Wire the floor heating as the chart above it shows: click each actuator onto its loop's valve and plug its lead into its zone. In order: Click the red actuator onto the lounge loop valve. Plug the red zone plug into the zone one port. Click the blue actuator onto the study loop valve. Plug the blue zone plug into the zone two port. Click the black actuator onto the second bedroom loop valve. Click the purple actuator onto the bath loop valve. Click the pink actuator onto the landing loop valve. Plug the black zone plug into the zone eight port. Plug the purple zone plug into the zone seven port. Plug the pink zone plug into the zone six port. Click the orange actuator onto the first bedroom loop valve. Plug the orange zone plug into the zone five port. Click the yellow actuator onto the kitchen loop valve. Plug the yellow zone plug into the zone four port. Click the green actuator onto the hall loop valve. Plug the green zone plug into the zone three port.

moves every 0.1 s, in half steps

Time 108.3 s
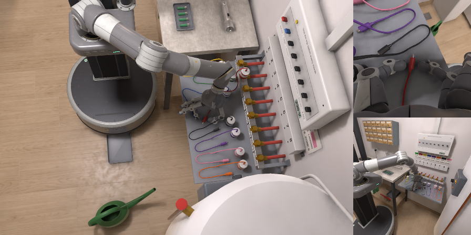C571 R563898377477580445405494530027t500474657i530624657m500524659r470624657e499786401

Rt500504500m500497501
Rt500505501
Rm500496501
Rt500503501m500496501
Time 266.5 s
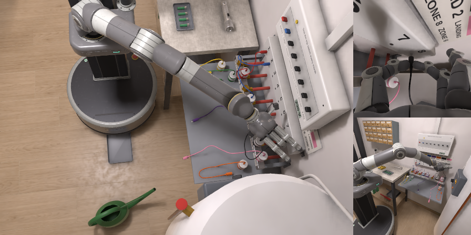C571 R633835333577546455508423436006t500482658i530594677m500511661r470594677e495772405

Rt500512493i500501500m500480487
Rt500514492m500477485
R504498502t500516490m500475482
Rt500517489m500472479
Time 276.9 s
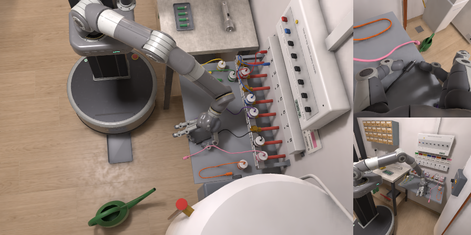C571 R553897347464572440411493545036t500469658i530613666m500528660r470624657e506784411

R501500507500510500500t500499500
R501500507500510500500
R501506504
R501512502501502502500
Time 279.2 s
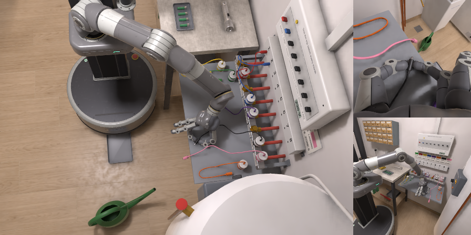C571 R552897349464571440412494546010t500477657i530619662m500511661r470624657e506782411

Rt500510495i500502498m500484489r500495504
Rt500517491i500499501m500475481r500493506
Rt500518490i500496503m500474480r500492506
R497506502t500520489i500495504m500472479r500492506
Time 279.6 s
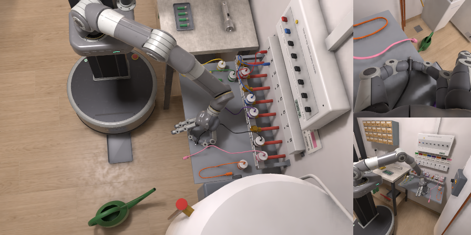C571 R552898349464571440412494546007t500479656i530615665m500509659r470617663e506783411

R497496502501498502500i500494504r500492506
R497486502t500520489i500494504r500492505
R497470500500496503500t500518490i500495503m500472479r500492505
R499462498498494501500t500515492i500492505m500476483r500492505
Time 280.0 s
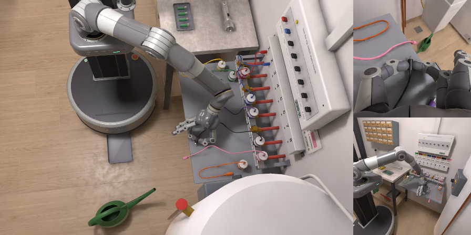C571 R551894349464571440411493545006t500480657i530609669m500510660r470608669e505780412

R498464501500494500500t500511494i500492505m500481487r500492505
R498470501500494500500t500509496i500492505m500485491r500492505
R500482500i500496502r500492504
Ri500499500r500496502
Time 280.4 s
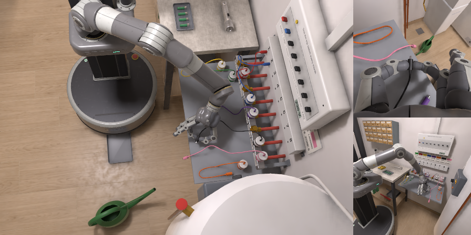C571 R551888349467571438409493541006t500480657i530600675m500510660r470599675e502774413

hold
Ri500499500r500498500
hold
Rt500509495i500497501r500498500
R500498500501498502500
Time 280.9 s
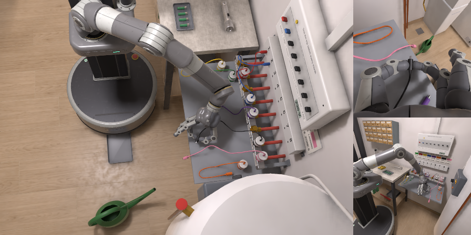C571 R551888349467571438409493541006t500480658i530597675m500510661r470594676e503774413

R509484498502490503500i500497501
R522466498502478506500
R536444497503462510500t500510495i500498501m500483490
R546426494502450516500t500512493m500480487
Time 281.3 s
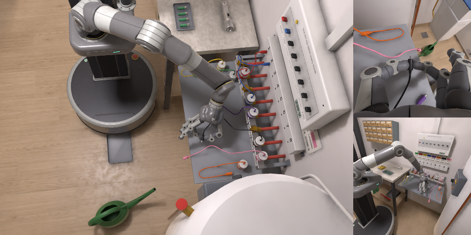C571 R558879349476570433403486520006t500480658i530595676m500510661r470594676e500769413

R548420490502444519500t500514492m500478484
R547422488500442520500t500516491m500475482
R544426488497442522500t500517489m500472479
R540430486495442522500t500519488m500470477e460466491
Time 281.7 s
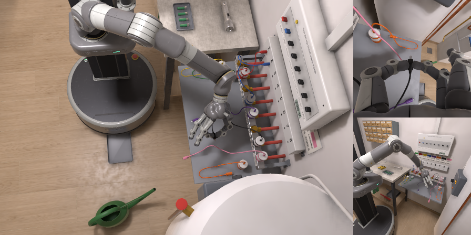C571 R568862346496568426408469477006t500481658i530594677m500510661r470594676e493760413

R534436486492442522500
R529438482489444521500
R531442481485444520500m500470476
R531448481484444518500
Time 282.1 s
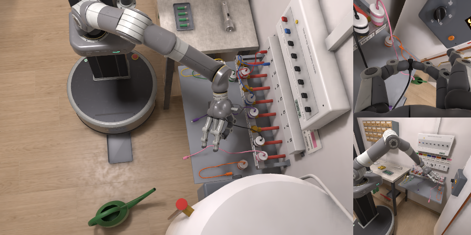C571 R576848342518562423432451445006t500481658i530594677m500510661r470594676e484752411

R532452480481442518500
R535454480478444517500
R542460479474446515500
R551464478471446512500
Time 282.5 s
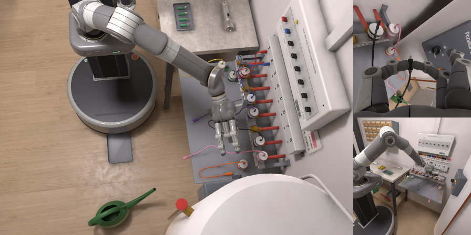C571 R586838337542552426467433434006t500481658i530594677m500510661r470594676e477748410

R558472477469446509500e484514470
R567478478465448507500e491530459
R575486479465454504500e502544458
R582492484471462502500e512554457
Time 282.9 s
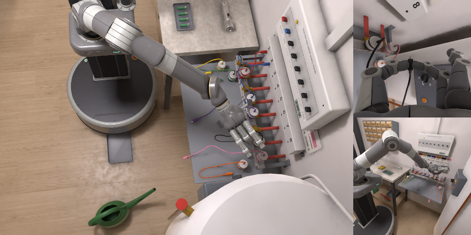C571 R602833333565538434495416446006t500481658i530594677m500510661r470594676e476754403

R579498491476470499500e519556462
R572502494480478498500e525556470
R566506499485484497500e528554481
R560508501489488496500
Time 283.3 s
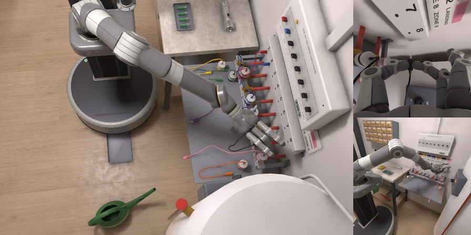C571 R618833332575529441503409459006t500481658i530594677m500510661r470594676e481765398

R550510502493492498500
R541508503496494498500t500521487m500468475
R524504501498498497500
R508502501499500498500t500518490i500498500m500472480r500499501
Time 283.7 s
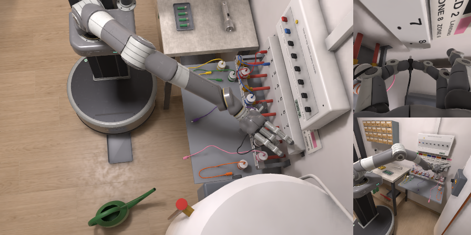C571 R625835333577527442503408462006t500481658i530594677m500510661r470594676e487772397

Rt500515492i500495502m500476484r500494503
Rt500512494i500494502m500480488
Rt500511494i500498501m500482489r500498501
Ri500502499r500502499
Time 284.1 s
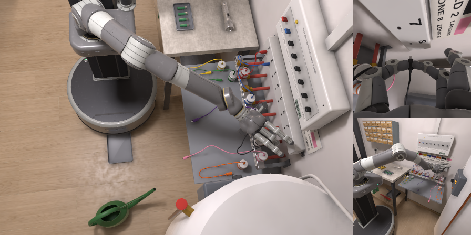C571 R625835333577526442503408462006t500481658i530590678m500510662r470590678e487772398

hold
Ri500504499r500503499
R504500499
R520500502
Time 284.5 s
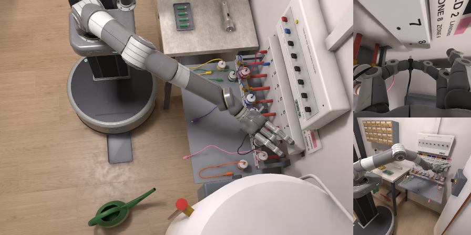C571 R626835332577526442503408462006t500481658i530594677m500510662r470593677e487772398

R534500504
R538502506r500501499
R532500505498500501500
R522498503
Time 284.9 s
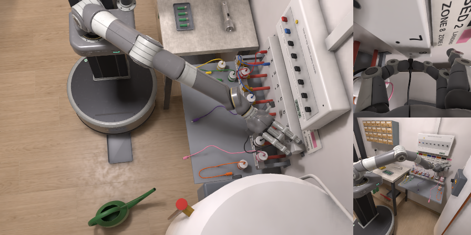C571 R634835333577527442504407462006t500481658i530594677m500510662r470594676e494776401

R515498503
Rt500512494i500500499m500481488
Rt500514492m500477485
Rt500516491m500475483
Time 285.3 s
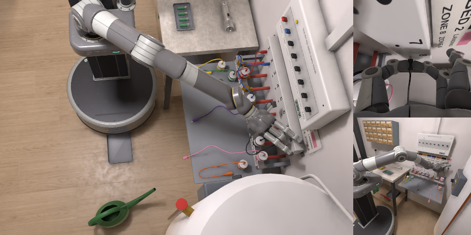C571 R635835333577527442504408462006t500481658i530594676m500510662r470594676e495777402

Rt500518489i500501500m500472479
Rt500520488m500469477
Rt500522486m500467474
hold
hold
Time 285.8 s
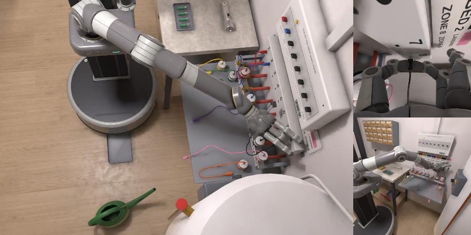C571 R635835333577527442504407462006t500481659i530595676m500510662r470594676e495777402

hold
hold
hold
hold
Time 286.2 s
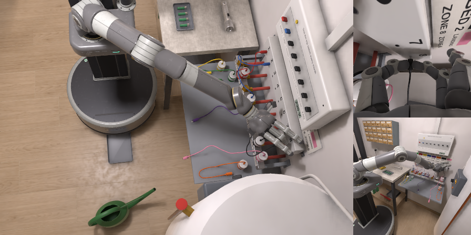C571 R635835333577527442504407462005t500481659i530595676m500510662r470594676e495777402

hold
hold
hold
hold
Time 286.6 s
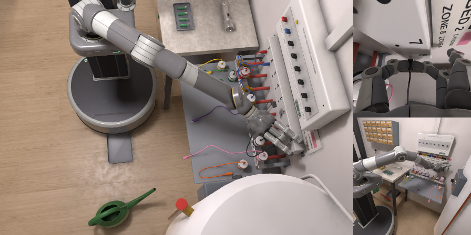C571 R635835333577527442504407462005t500481659i530595676m500510662r470594676e495777402

hold
hold
hold
hold
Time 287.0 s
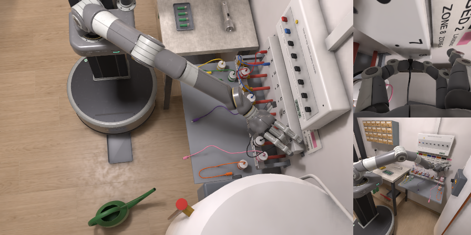C571 R635835333577527442504407462005t500481659i530595676m500509662r470594676e495777402

hold
hold
hold
hold
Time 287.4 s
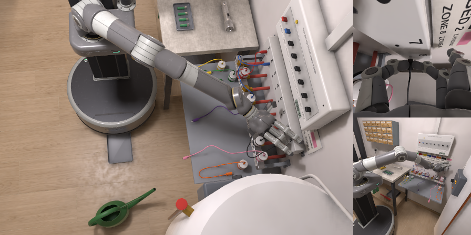C571 R635835333577527442504407462005t500481659i530595676m500509662r470594676e495777402

hold
hold
hold
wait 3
R502498506
